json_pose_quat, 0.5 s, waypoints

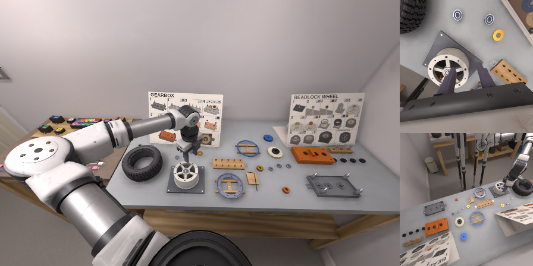R 670 42 110, 0 0 -100, 76 -65 0, 45. Base. Head 0 42. Camera 254 0 627, 74 0 -67, 0 -100 0
{"arm": {"position": [0.670, 0.042, 0.110], "rotation": [0.000, -0.909, -0.416, 0.000], "gripper": 0.045}, "base": [0.000, 0.000, 0.000], "head": [0.001, 0.731]}

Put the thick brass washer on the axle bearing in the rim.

{"arm": {"position": [0.775, -0.001, 0.045], "rotation": [-0.001, -0.909, -0.416, -0.002], "gripper": 0.048}}
